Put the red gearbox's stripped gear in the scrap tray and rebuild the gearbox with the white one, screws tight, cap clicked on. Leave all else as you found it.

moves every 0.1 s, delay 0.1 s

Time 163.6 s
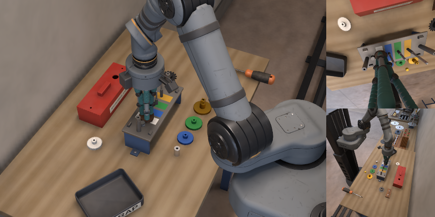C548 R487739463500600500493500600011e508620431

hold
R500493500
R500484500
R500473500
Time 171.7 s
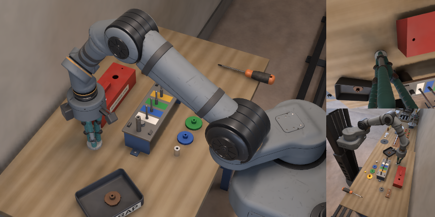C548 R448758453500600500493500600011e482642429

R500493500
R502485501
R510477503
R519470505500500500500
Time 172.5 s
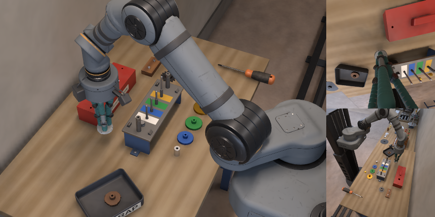C548 R461738457499600500493500600011e496623427

R535465509
R536468510
R537476510e525485495
R536485510
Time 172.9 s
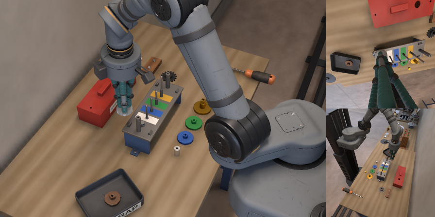C548 R474725460499600500493500600011e506615425

R528495507
R518504506
R509511504
R503514501
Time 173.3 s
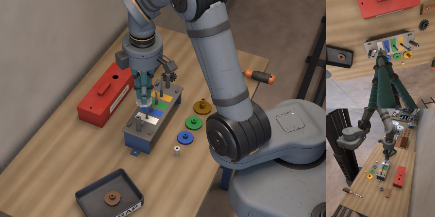C548 R486721463499600500493500600011e513612424

R500512500
R500508500
R500505500
hold
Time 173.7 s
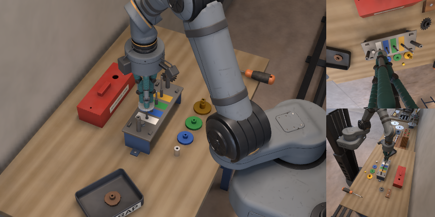C548 R487726463500600500493500600011e512614426

hold
hold
hold
R499505500
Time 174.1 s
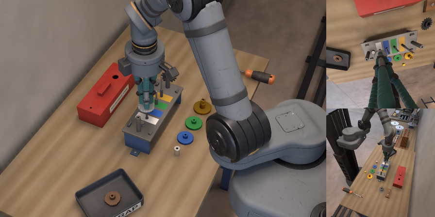C548 R487727463500600500493500600011e512614427

R500511500
R500518500
R499523500
R499520500
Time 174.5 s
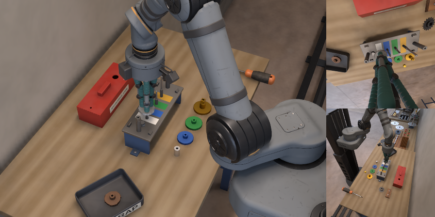C548 R487731463500600500493500600011e510616429

R500513500
R500509500
R499506500
R499503501
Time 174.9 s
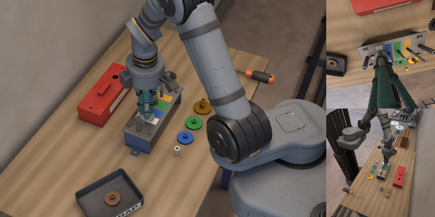C548 R487738463500600500493500600011e508619432

hold
hold
R499501501500500500510
R499501501500500500513
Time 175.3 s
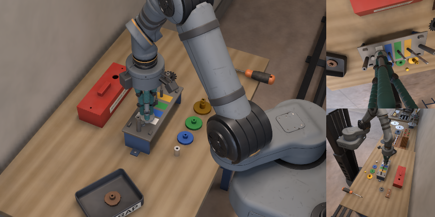C548 R487739463500600500493500600011e508620432

hold
R500500500
hold
R500498500
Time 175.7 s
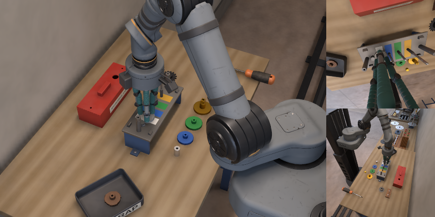C548 R487739463500600500493500600024e508620432

R500491500
R500483500
R501472499
R502464499
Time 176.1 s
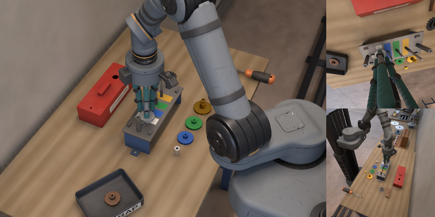C548 R487733463500600500493500600024e509618430

R508472498
R517486497500500500500
R530502496
R540515494
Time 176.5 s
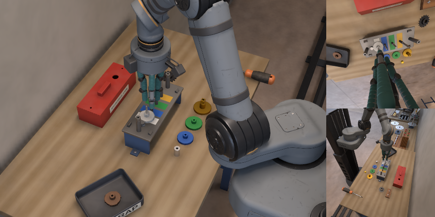C548 R492724462499600501493499600024e515611424

R544525492
R542531492e512508511
R534533494
R525532495
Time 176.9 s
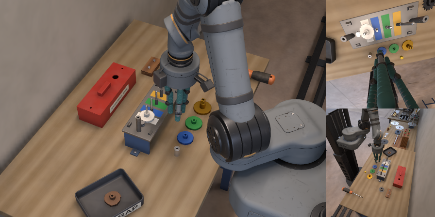C548 R510735459499600500493500600024e522612427

R514527498
R504520500
R500511500
hold
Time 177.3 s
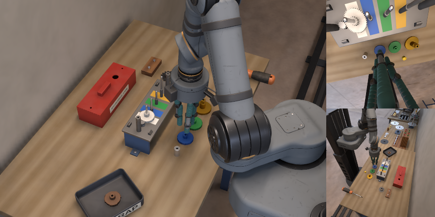C548 R515746458499600500493500600024e523618435

hold
hold
hold
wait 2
R500505500
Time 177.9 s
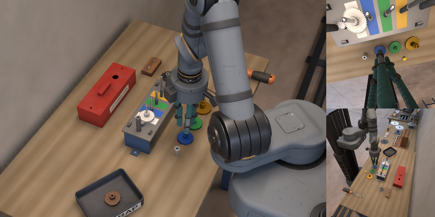C548 R515746458500600500493500600024e522618435

R500512500
R500520500
R500524500
R500519500
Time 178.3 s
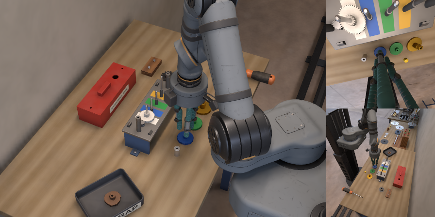C548 R515751458500600500493500600024e521622439

R500512500501500500482e499510503
R500506500
hold
R500500501
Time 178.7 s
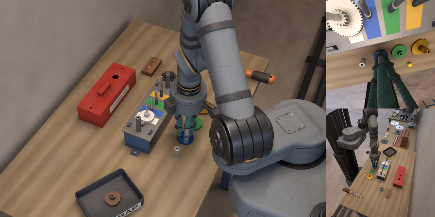C548 R515758458500600500493500600018e520627442

hold
hold
hold
hold
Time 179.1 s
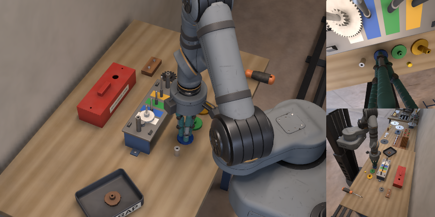C548 R515758458500600500493500600011e520627442

hold
R500493500
R499484500
R493472503
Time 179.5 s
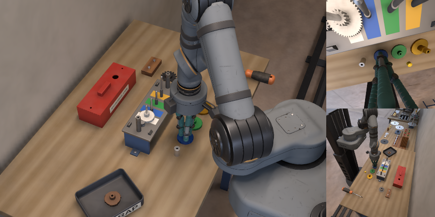C548 R515756458500600501493499600011e520626441

R487463506
R482457508
R479455509499500500500
R477455511
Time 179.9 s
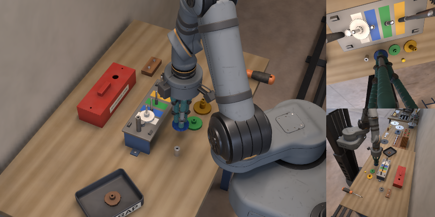C548 R510741460500600501493499600011e520616432

R475458513
R470468515
R466479516
R471491513
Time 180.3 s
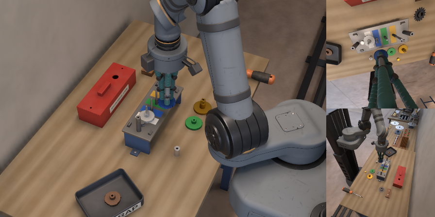C548 R499723466500600500493500600011e519610426

R480500509
R491509505
R497513502
R500513500
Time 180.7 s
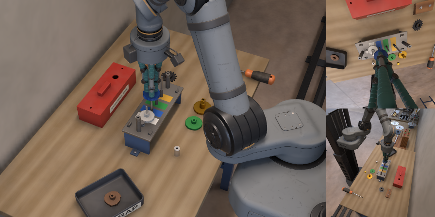C548 R490723470500600500493500600011e514613430

R500509500
R500505500
hold
hold
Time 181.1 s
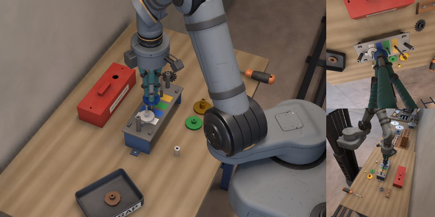C548 R490727470500600500493500600011e513614432

hold
R500508500
R500516500
R500520500
R500519500
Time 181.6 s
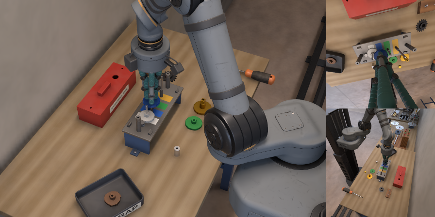C548 R490732470500600500493500600011e511617434

R500513500
R500507500
R500503500
hold
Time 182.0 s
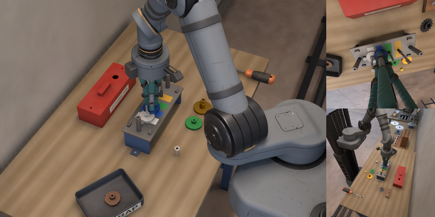C548 R490736470500600500493500600011e510619436

hold
R500501500500500500510
R500501500500500500513
R500500500
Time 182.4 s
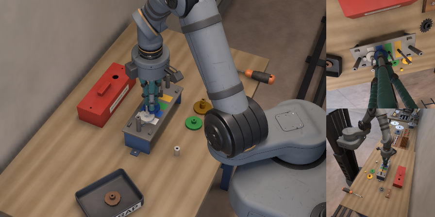C548 R490736470500600500493500600015e510619436

hold
hold
R500499500
R500492500
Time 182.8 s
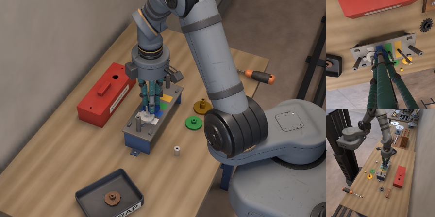C548 R490736470500600500493500600024e510619436

R500483500
R501473499
R502469497500500500503
R507478490
